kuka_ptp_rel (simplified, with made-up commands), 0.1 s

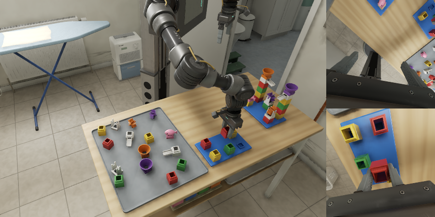R joints 70 40 -97 83 -69 -12 74, 517 -332 99, -1 0 -100, -84 54 1, 37. L joints 123 -4 -97 126 -63 21 -137, 317 -12 412, 0 0 -100, 0 -100 0, 110. Torso joints 917. Base. Camera 656 -1144 953, -39 62 -68, 85 53 1

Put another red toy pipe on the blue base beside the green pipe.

R: PTP_REL {A1 0.10, A2 -3.40, A3 -1.58, A4 -6.75, A5 1.70, A6 2.21, A7 -3.33}
R: GRIP(28.8)
L: PTP_REL {A1 -0.06, A2 -0.07, A3 -0.04, A4 0.02, A5 0.01, A6 -0.10, A7 0.06}
